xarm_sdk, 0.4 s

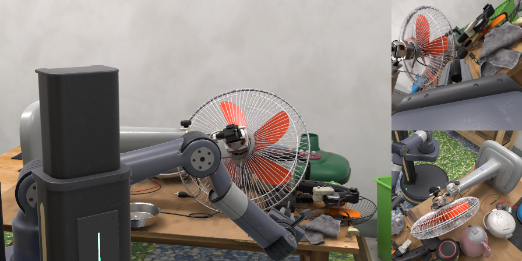R -12 -708 78, 66 -75 -1, -65 -57 -50, 21. Camera -1120 416 683, 79 -57 -22, -58 -82 1
arm.set_servo_cartesian([-12.4, -707.6, 78.2, -90.7, -60.0, -138.2])
arm.set_gripper_position(159)

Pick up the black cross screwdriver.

arm.set_servo_cartesian([-31.5, -726.5, 160.3, -90.7, -60.0, -138.6])
arm.set_gripper_position(2)
